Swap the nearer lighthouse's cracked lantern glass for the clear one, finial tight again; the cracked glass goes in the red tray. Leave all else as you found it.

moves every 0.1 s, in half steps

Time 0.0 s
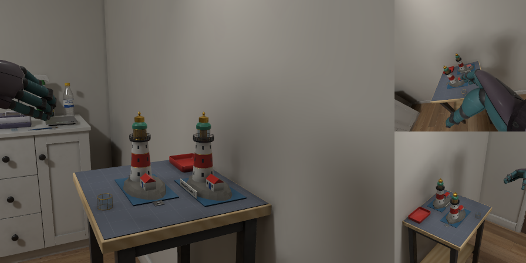C513 R420521400480555581597503522096t515488623i521606624m504606625r487607622l472604602e374412349

R498498498
B501503500
B505511500
B510521500
B516532500
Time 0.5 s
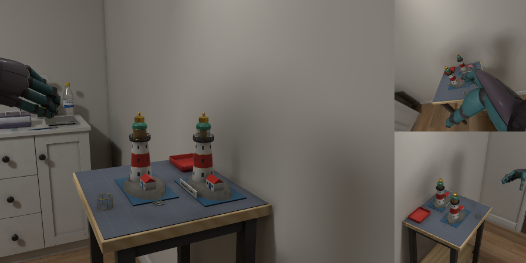C513 R421521406480555581597503522096t515488623i521606624m504606625r487607622l472604602e374412354

B520542501
B524549501
B526555500
B528559500
B529561501
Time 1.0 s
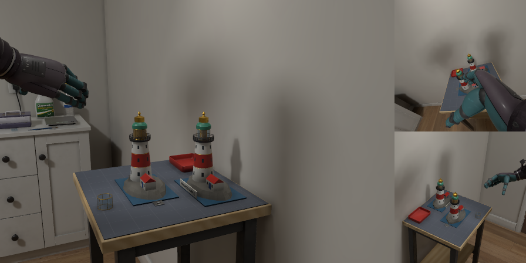C513 R425521437480555581597503522096t515488623i521606624m504606625r487607622l472604602e378412382

B529560501
B528558500
B526554500
B523548501
B519540501
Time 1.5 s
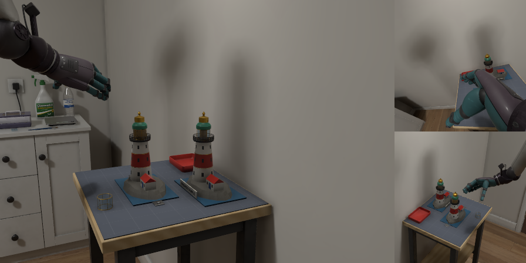C513 R428521469479556581597503523096t515488623i521606624m504606625r487607622l472604602e382412415

B515530500
B510520500
B505509500
hold
hold
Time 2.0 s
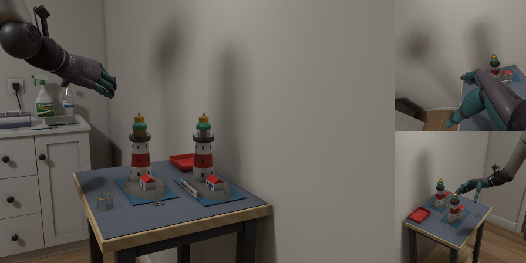C513 R430521476480555581597503523096t515488623i521606624m504606625r487607622l472604602e383412425

hold
hold
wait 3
R498498498
hold
Re490504498
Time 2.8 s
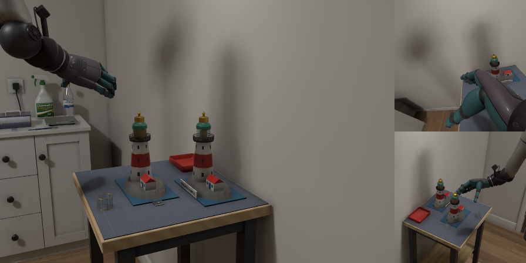C513 R430521477480555581597503523096t515488623i521606624m504606625r487607622l472604602e383412425

Re482506496
R498498498e472510495
R498496498e466512495
Re460516493
Re454520493
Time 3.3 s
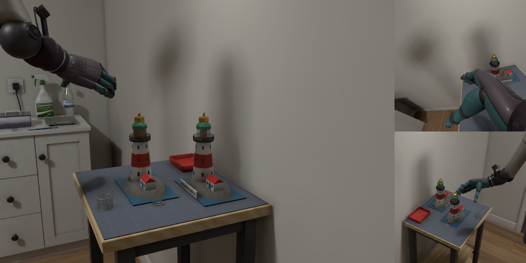C513 R430521477480555581597503523096t515488623i521606624m504606625r487607622l472604602e378414424

Re450524491
Re446528491
Re444530491
Re444532491
Re446534491
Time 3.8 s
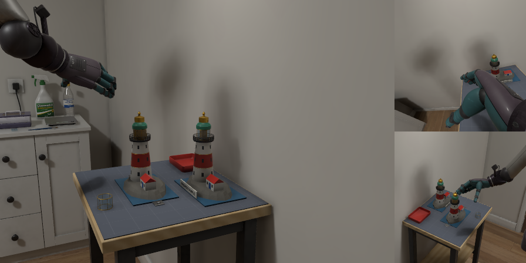C513 R430521477480555581597503523096t515488623i521606624m504606625r487607622l472604602e368419423

Re448536491
Re448538491
Re448540491
R498500498e450542493
Re456538493
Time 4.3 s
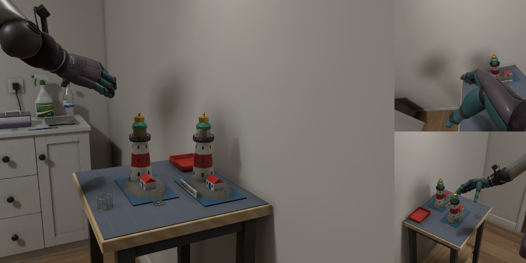C513 R430521477480555581597503523096t515488623i521606624m504606625r487607622l472604602e357427421

Re464534495
Re472528495
Re478522496
hold
hold
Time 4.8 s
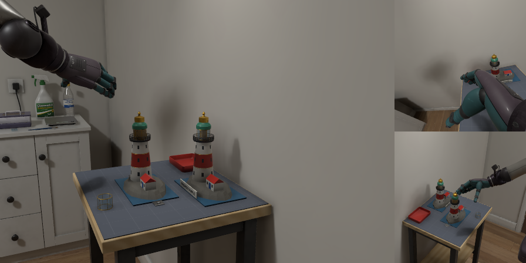C513 R430521477480555581597503523096t515488623i521606624m504606625r487607622l472604602e351432420

hold
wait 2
Ri501500500r500495501
Rm501500500r500472499l501485506
Ri502500500m502500500r501440477l505454502
Rr502441452l507436478
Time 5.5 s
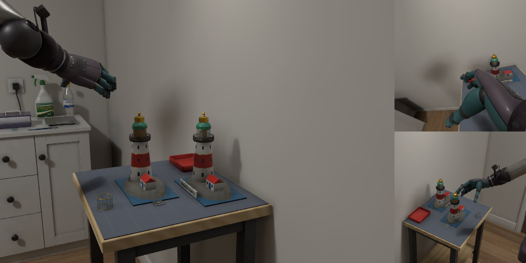C513 R430521477480555581597503523096t515488623i522605624m505606625r486575620l473586609e351433420

Rr504465447l506452454
Rr502491466l504479458
Rl501499477
Rl501500496
R504500496500500498500t500509501i501488501m500491500r500500499l501501497
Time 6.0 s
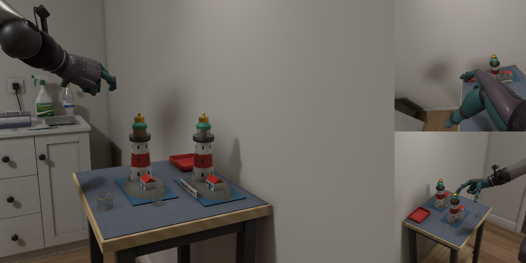C513 R430521477480555581597503523096t515488623i523606624m506606625r490540567l479538562e351433420

R520500488498502490500t500512501i501485501m500488500
R544500477494506480500t500513501i500487500m500488500
R569500463491510466500t500512500i500489500m500488500
R589500454487516460500t500513500i500488500m500488500
R595502454483528462500t500513500i500487500m500488500
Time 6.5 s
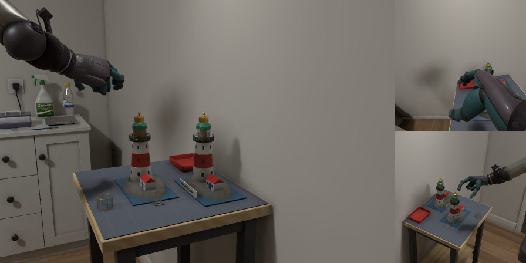C513 R439521472492561579598489519065t515506624i524585625m506588625r490540566l479539560e355433420

R589504460479540474500t500511500i500495500m501488500
R569506475478556494500t500504500i500496500m501495500
R546506487480564510500t500503500m500495500
R524506495484558516500t500501500m500499500l500500499
R510506500488546516500t501512498i499493499m500493498r500501498l500500498
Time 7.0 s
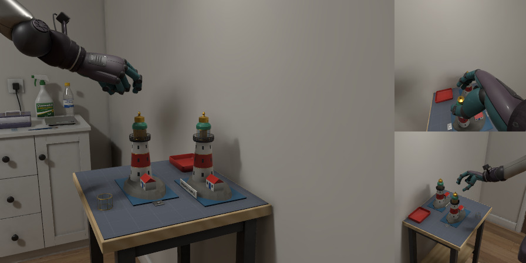C513 R455523467520571567598484487046t515516624i524577625m506577625r490540566l479539560e353433422

R506506500492536516500t500503500i500498500m500498500r500501500l500500499
R504504502492532514500t500499500i500501500m500501500
R506504502494532514500m500503501r500500501l500500501
R504504504494530514500
R504504504494528514500t500499500
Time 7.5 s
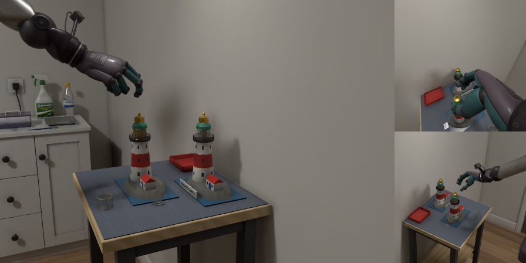C513 R457524467528577558593493465044t515517624i524576625m506576625r490541566l478539560e350433427

R502504502494528514500
R504500502494526512500
R504498504494526512500
R504498504496526512500
R506500504494530512500
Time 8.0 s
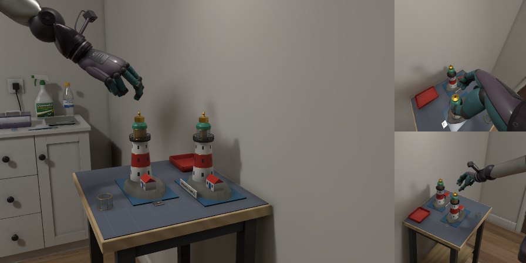C513 R458525468530582550586500448044t515517624i524576625m506576625r490541566l478539560e345435441

R508504504492544520500e488536588
R512506508489560528500e496548606
R510504508491552524500
R504502506492534514500
R500500500
